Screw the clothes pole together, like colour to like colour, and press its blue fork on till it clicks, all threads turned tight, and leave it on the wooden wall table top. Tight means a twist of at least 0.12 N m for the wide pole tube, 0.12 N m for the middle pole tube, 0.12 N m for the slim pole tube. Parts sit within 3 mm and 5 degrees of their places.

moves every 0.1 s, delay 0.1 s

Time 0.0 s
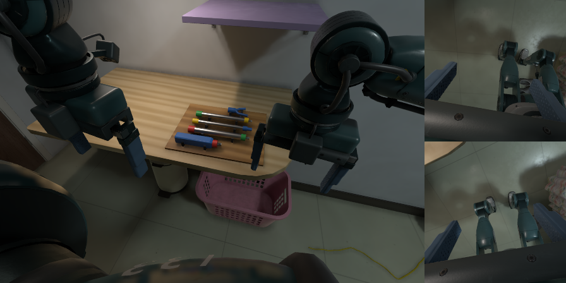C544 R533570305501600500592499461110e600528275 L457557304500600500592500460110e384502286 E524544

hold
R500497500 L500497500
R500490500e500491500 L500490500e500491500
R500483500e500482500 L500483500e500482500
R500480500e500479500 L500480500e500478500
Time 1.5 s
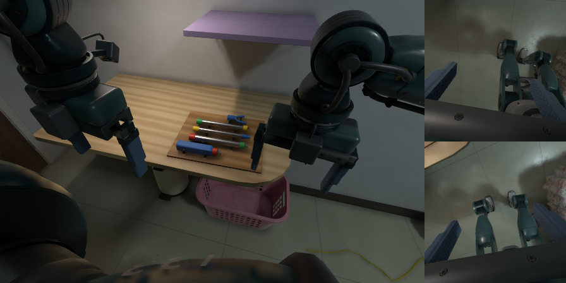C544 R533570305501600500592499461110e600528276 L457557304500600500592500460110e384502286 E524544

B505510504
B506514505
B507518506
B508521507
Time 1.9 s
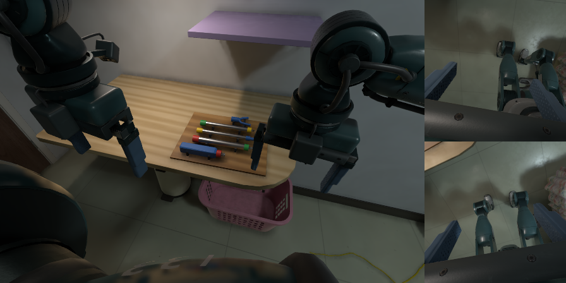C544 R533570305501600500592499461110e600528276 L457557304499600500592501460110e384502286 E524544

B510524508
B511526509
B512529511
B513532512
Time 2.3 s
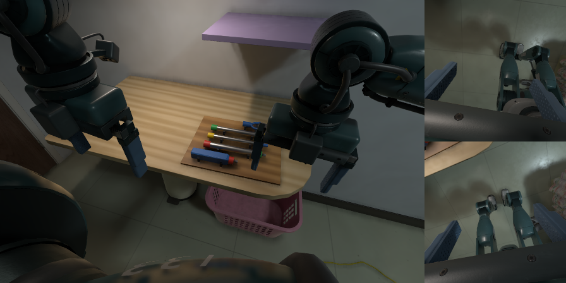C544 R533570305501600500592499461110e600528276 L457557304499600500592501460110e384502286 E524544

B514534512
B515535512
B516536513
B516538513
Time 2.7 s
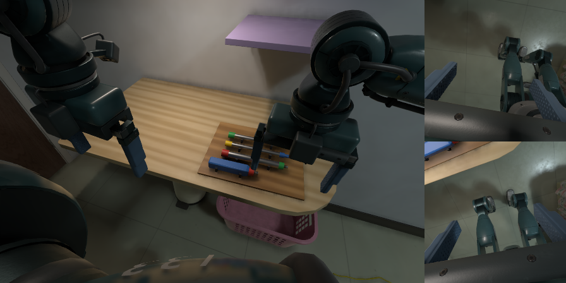C544 R533570305501600500592499461110e600528276 L457557304500600500592500460110e384502286 E524544

B516539513
B516539514
B516538514
B516538514
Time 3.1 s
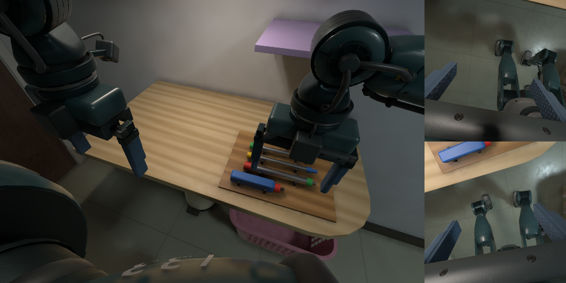C544 R533570305501600500592499461110e600528275 L457557304500600500592500460110e384502286 E524544

B515537513
B515536513
B514535512
B514533512
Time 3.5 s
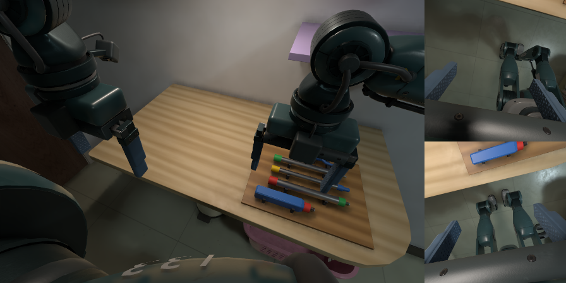C544 R533570305501600500592499461110e600528275 L457557304500600500592500460110e384502286 E524544

B513531511
B512528510
B511525509
B510522508
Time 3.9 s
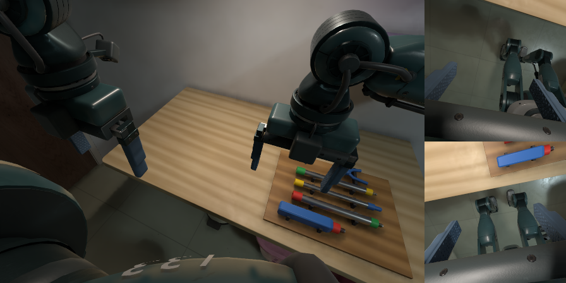C544 R533570305501600500592499461110e600528275 L457557304500600500592500460110e384502286 E524544

B508520507
B506516505
B505513504
B504509503
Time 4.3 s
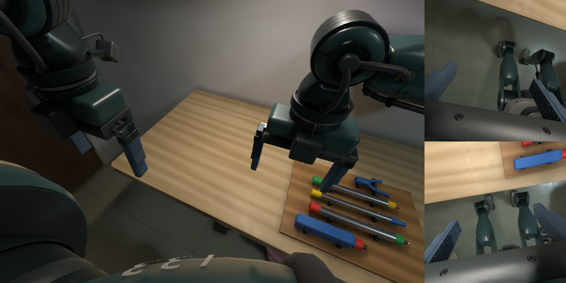C544 R533570305501600499592499461110e600528275 L457557304500600500592500460110e384502286 E524544

B503505502
hold
hold
hold
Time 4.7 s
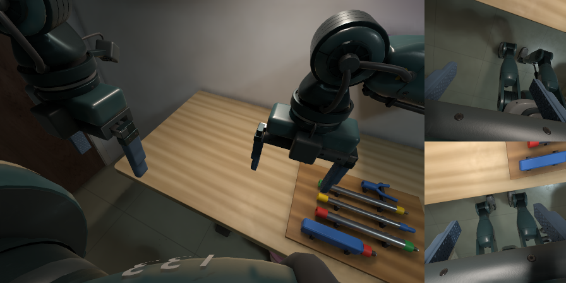C544 R533570305501600500592499461110e600528275 L457557304500600500592500460110e384502286 E524544

hold
hold
E488501
E462503
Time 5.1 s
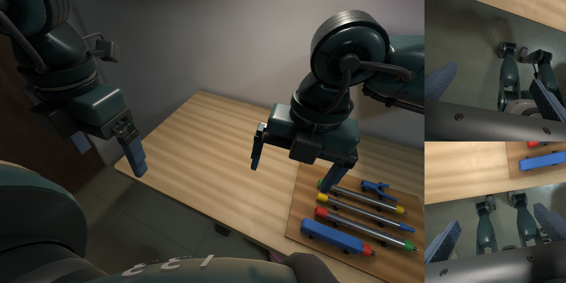C544 R533570305501600500592499461110e600528276 L457557304500600500592500460110e384502286 E524544

E431506
E411507
E412507
E434505
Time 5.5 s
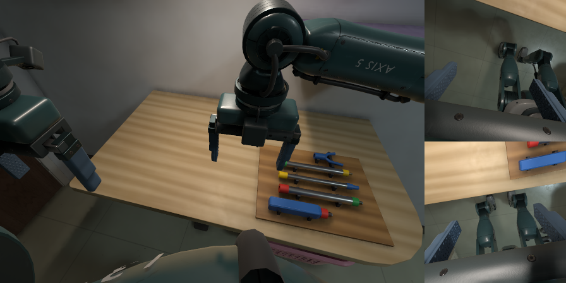C545 R511569312501600500599499488110e584528303 L438556290500600500599500488110e373502252 E507545

hold
hold
hold
hold
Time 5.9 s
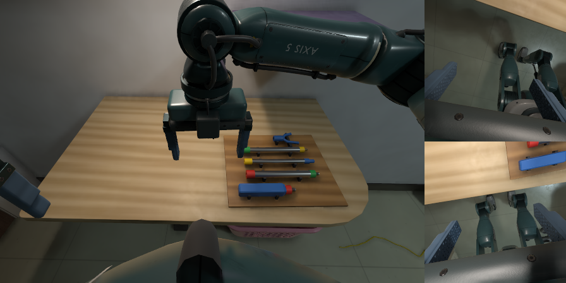C546 R497569313501600500600499506110e570527316 L429556278500600500600500505110e372501230 E497546

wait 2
R501501502500502500460 L502500500500499499460
R505504510501509502460 L513499502500495492460
R511508521502519504460 L527496505500490482460
R525514536502531506500 L542489510499483471460
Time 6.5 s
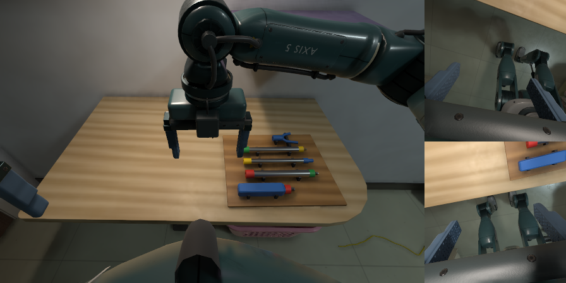C546 R497570315500600501600500500110e571528316 L431556279504600500600496509097e372502230 E497546

R540519546503540507500 L552480514497478463460
R552522547503542507500 L551469519495475459468
R558522541502539506460 L545460524493474458500
R562522533501536504460 L535453527490475458500
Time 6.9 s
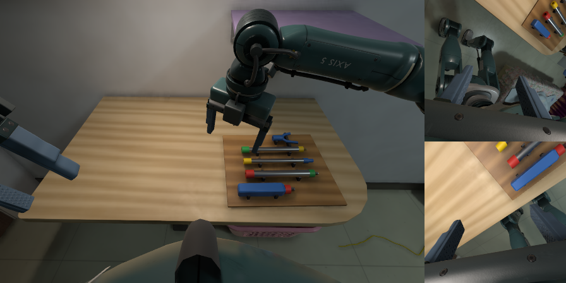C546 R513577332492599507585510448095e589534311 L451548285552585506578450537061e367512231 E497546

R566522526501533502460 L525449530488475459500
R569523517500530500465 L514446534487476459500
R570523508498527499500 L504445536485477459500
R570523498496524499500 L493447539483479459500
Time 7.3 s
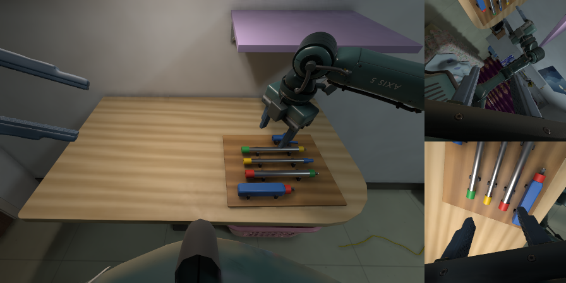C546 R541587344493599512548514413059e608539298 L462526298588543522518428567047e365523233 E497546

R570524490495521498500e531502460 L483451540482480459500
R569525482494519498500e527499460 L474456542481481460500
R563523477493518498500 L468463542480483461500
R543516482495512498500 L469476536483487469500
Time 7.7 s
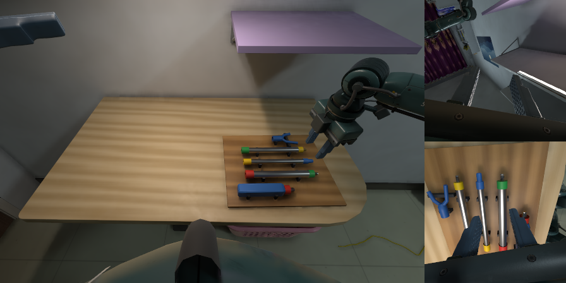C546 R572598341498600506517506402042e622541280 L456505315589495545458457580047e364533234 E497546

R521508489497506499500 L474487527487490477500
R511505493498503499500 L476492523489492480500
R510504494499503499500 L475492523488492479500
R507503496 L467496531484491473500
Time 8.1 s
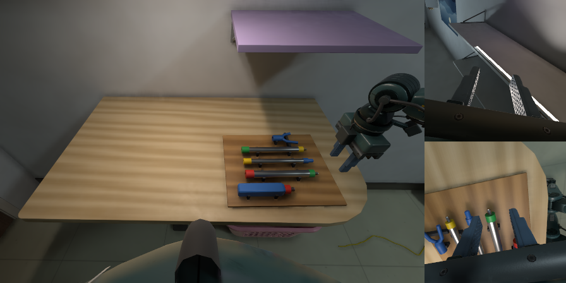C546 R585603335500600501504501400042e627541272 L443496328574473562435497576047e364535234 E497546

R502501499 L457502539479489465500
L452512544475488461500
L452524543474489461500e507535519
L457534540474490461500
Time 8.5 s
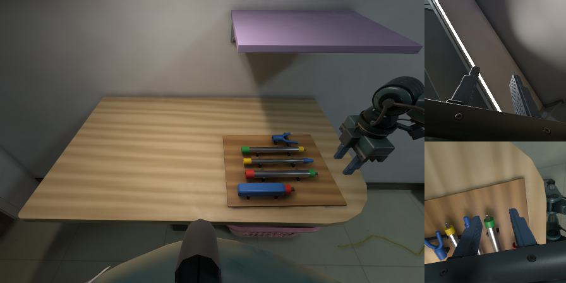C546 R587604334500600500503500400042e627541271 L426497343547465581437551559047e364545239 E497546

L462545539472490461500
L470555536471491462500
L479563532470492463500
L491570526469492464500
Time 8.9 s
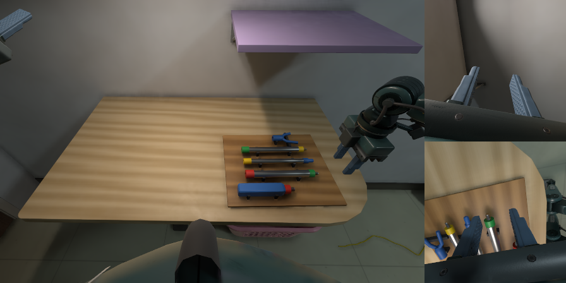C546 R587604334500600500503500400042e627541271 L409516361519483597477595521047e369561248 E497546

L502576521467493466500
L515578515466494468500
L526577509466495470500e523523525
L538574501466497474500e525522526
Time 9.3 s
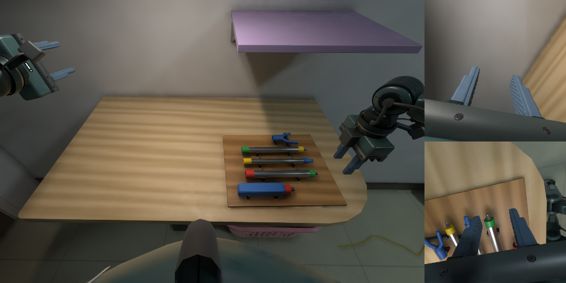C546 R587604334500600500503500400042e627541271 L409548371511524596529592474047e377572257 E497546

L546569495466498478500
L553562488466500481500
L558555483467502484500
L563548477468503488500
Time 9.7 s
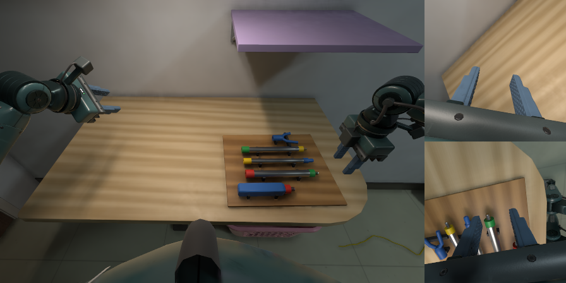C546 R587603334500600500503500400042e627541271 L429578370525562574557552437047e388580269 E497546

L566541473469505492500
L567533470470507495500
L568526467472509498500
L568518465476510501500
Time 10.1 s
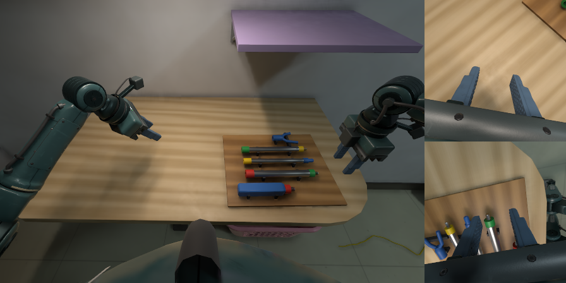C546 R587603334500600500503500400042e627541271 L458597359540584536556508418047e402584280 E497546

L568510465479512504500
L569504466483514507500
L569501467488516509500e549484527
L569503470495517511500e546475527
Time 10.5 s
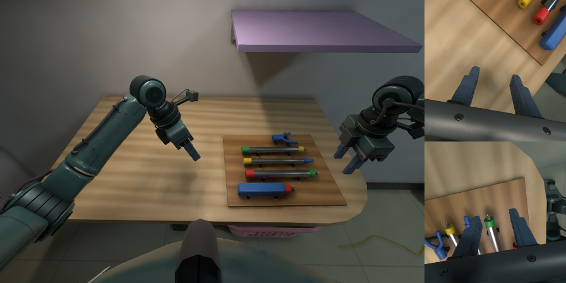C546 R587603334501600500503500400042e627541271 L489603344538592499541482411047e422583292 E497546

L568506473501518512500e551475522
L567509473505519514500e561478514
L564510472509520516500e564472509
L549507478510516514500e551471505
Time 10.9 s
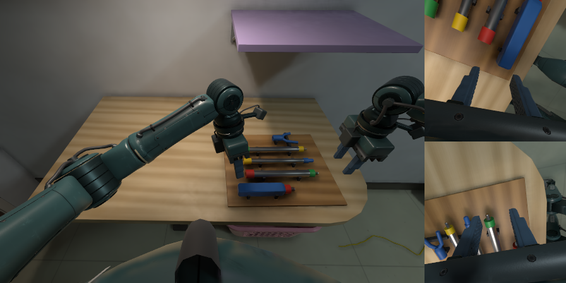C546 R587603334501600500503500400042e627541271 L519606331517598490519486403047e446573302 E497546

L530505486508511510500e534477502
L514503494505505505500e517487501
hold
hold
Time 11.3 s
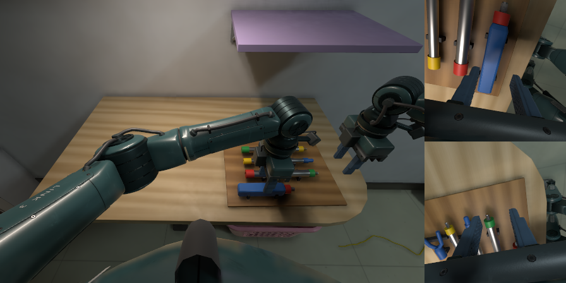C546 R587603334500600500503500400042e627541271 L534608325499600500503500400047e463563304 E497546

hold
L500508501
L501516503
L500524505499501500500
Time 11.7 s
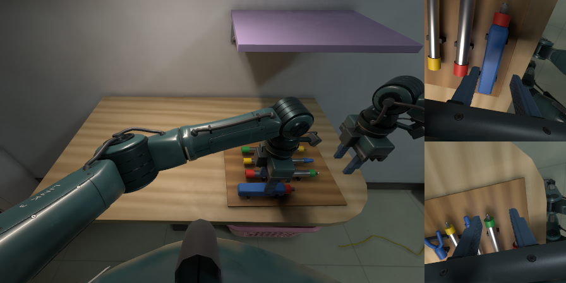C546 R587603334500600500503500400042e627541271 L534610325500600500503500400047e463563303 E497546

L500528505
L500528503
L501524500
L501516500
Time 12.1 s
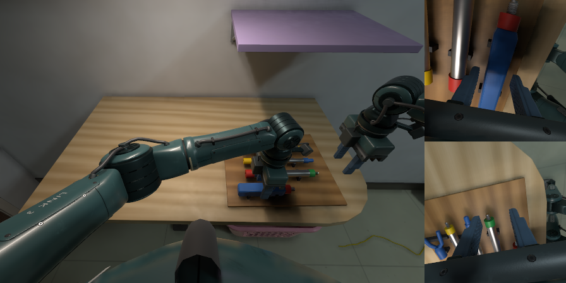C546 R587603334500600500503500400042e627541271 L534621327500600499502499400047e464567301 E497546

L500509500
L500504500
hold
hold
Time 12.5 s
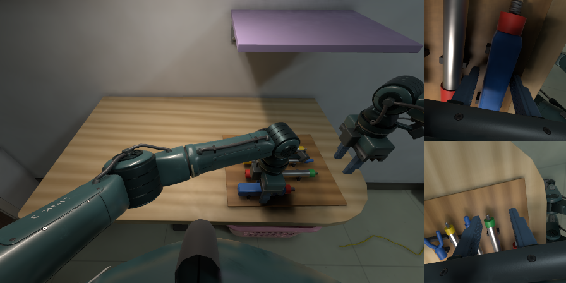C546 R587603334500600500503500400042e627541271 L534626327500600499502499400047e464569300 E497546

L500500500500500500460
L500500500500500500460
L500500500500500500460
L500500500500500500466
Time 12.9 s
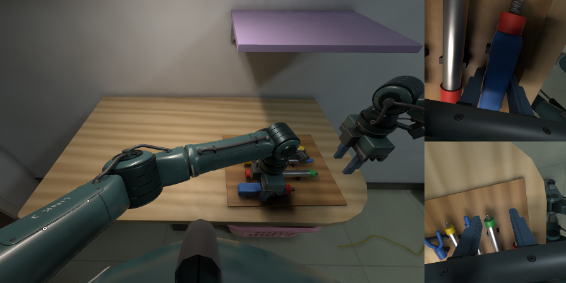C546 R587603334500600500503500400042e627541271 L534626327500600500502500400030e464569300 E497546

hold
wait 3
L500493500
L499485500501500500500
L496476501503500500500
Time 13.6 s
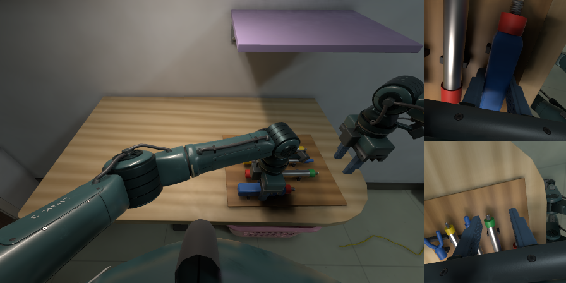C546 R587603334500600500503500400042e627541271 L534625327500600500502500400029e464569300 E497546

R497500501500501501500 L491469502505499500500
R485502505500504502500 L480469504511499500500
R470505510501508504500 L470473505518499501500
R451506515501510506500 L463476506522499501500
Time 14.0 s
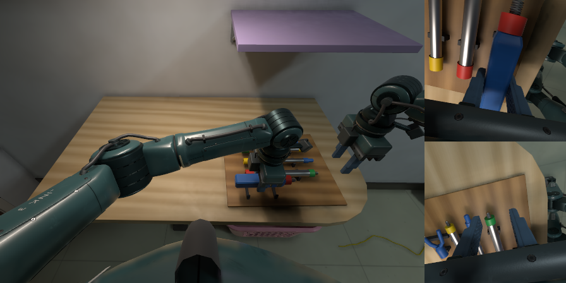C546 R584604335499600500500500400042e626541273 L530613328500600509503509400029e457566304 E497546

R438505516500510506500e478507538 L461476507523499501500e459488508
R431506513499508505500e472507542 L460476507524498501500e461486506
R430507509499504503500 L461477506524498501500
R431510503499496499500 L463481505524499501500
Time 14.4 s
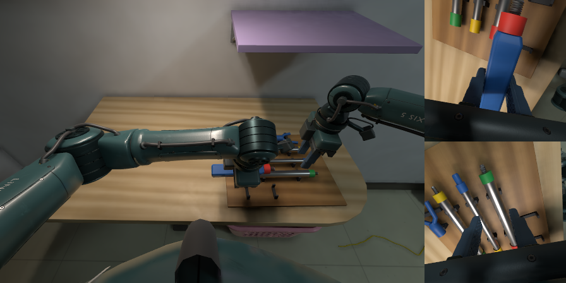C546 R559607341491600501486500401042e617545287 L513603330497590543505543410029e440562307 E497546

R435510499499490495500 L464484505524500501500
R451508497500488493500 L466487505524500501500
R468504497501489494500 L467489504524500501500
R485502497501494497500 L468489504525500501500
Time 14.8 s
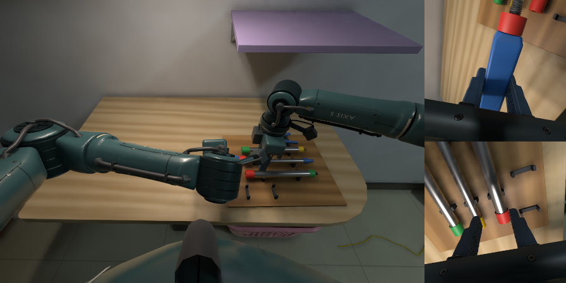C546 R533611341497600499497499400042e599549304 L497596332496569572504572431029e426558307 E497546

R496501499501498499500 L468489504525500501500
L468489503524500501500
L468489503524499501500e481495495
L468488502525499501500e481497494
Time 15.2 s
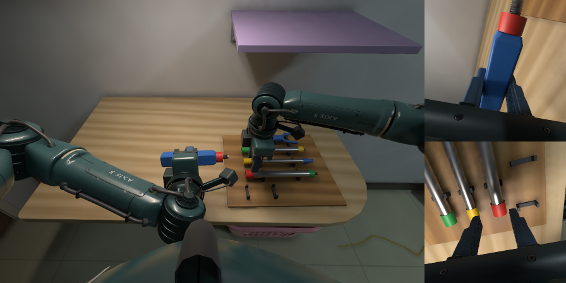C546 R528611340500600500502500400042e595549306 L482591334495538592502593462029e415556304 E497546

L468488502525500501500e476505488
L468489501524500500500e472513482
L470490500522499500500e472516479
L478491500517499501500e480512483
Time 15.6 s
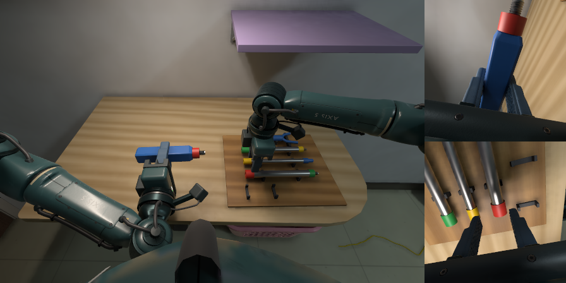C546 R529611340500600500502500400042e595549306 L468586334494502600500600498029e405557299 E497546

L486494499512500501500e487506489
L494497500
L498499500502500500500
hold
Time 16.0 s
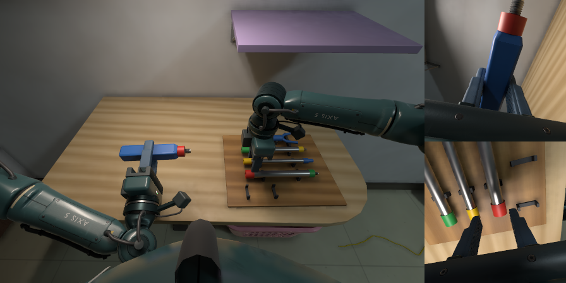C546 R529611340500600500502500400042e595549306 L461584334494483598499599517029e398561294 E497546

hold
R500506499
R500513497
R500521496
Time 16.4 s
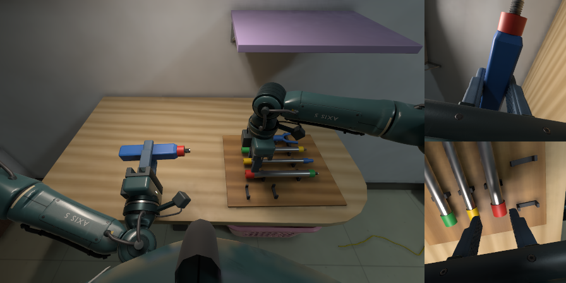C546 R529612340500600500502500400042e595549306 L461584334494483598499598517029e398561294 E497546

R500525496
R500526497
R500522499
R500515500
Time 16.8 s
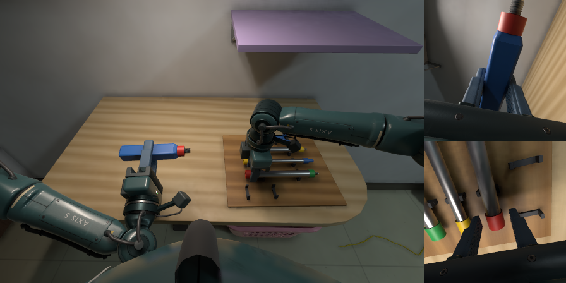C546 R529622339500600500502500400042e594554305 L461584334494483598499599517029e398561294 E497546

R500509500
R501504500
hold
hold
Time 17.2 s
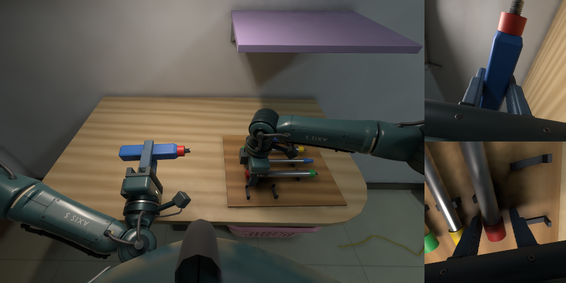C546 R529627339500600500502500400042e594556305 L461584334494483598499599517029e398561294 E497546

R500500500500500500460
R500500500500500500460
R500500500500500500463
hold
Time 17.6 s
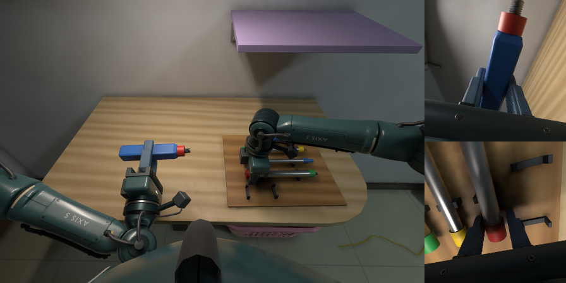C546 R529627339500600500502500400028e594556305 L461584334494483598499599517029e398561294 E497546

hold
hold
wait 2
R499493499
R498484499e500490503
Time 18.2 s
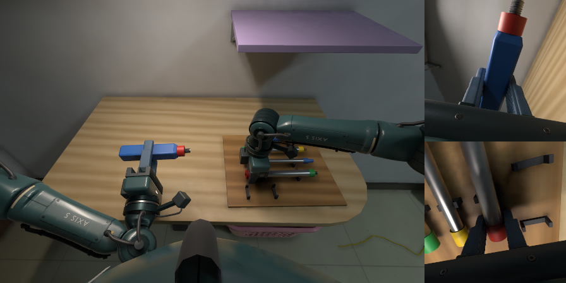C546 R529627339500600500502500400026e594556305 L461584334494483598499599517029e398561294 E497546

R493470499502500500500
R486460498504500500500
R477458497510500500500
R468461496517499501500
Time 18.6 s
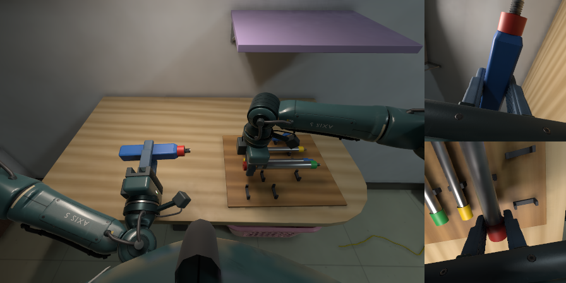C546 R524613338500600505502505400026e594550307 L461584334494483598499599517029e398561294 E497546

R462465495522498501500
R461467495523498500500
R461468496524499500500
R463469496522499501500
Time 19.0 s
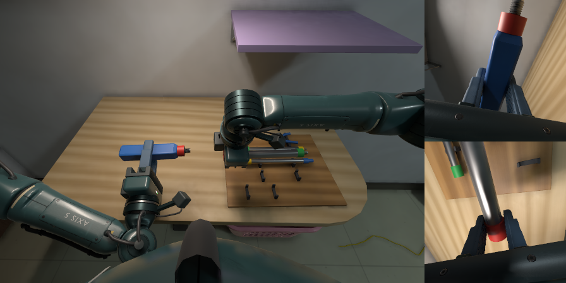C546 R508597336498593537505537407026e586545312 L461584334494483598499599517029e398561294 E497546

R467476496517499501500
R473483497511499500500
R481491499
R489496500501500500500
